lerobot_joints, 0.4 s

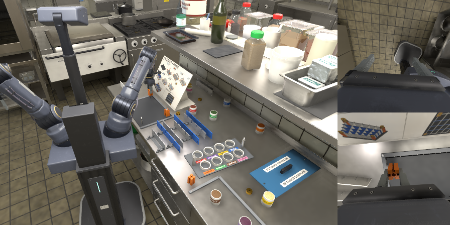R joints 30 40 8 80 -29 55 66, 505 -431 77, 1 0 -100, -97 -26 0, 27. L joints 2 -15 -23 115 -25 71 -1, 259 401 254, 1 0 -100, 29 -96 0, 110. Torso joints 578. Base. Camera -1056 -178 1009, 78 -20 -59, -26 -97 0
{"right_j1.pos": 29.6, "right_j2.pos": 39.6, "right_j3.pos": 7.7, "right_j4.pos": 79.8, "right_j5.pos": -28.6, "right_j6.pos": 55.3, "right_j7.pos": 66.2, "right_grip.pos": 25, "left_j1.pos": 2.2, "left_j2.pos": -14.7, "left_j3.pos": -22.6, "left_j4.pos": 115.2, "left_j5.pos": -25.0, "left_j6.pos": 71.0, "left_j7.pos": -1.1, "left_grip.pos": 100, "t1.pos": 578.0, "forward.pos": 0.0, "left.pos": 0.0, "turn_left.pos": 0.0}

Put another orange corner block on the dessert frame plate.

{"right_j1.pos": 29.7, "right_j2.pos": 40.6, "right_j3.pos": 7.4, "right_j4.pos": 80.0, "right_j5.pos": -28.8, "right_j6.pos": 54.0, "right_j7.pos": 66.4, "right_grip.pos": 16, "left_j1.pos": 2.2, "left_j2.pos": -14.7, "left_j3.pos": -22.6, "left_j4.pos": 115.2, "left_j5.pos": -25.0, "left_j6.pos": 71.0, "left_j7.pos": -1.1, "left_grip.pos": 100, "t1.pos": 578.1, "forward.pos": 0.0, "left.pos": 0.0, "turn_left.pos": 0.0}
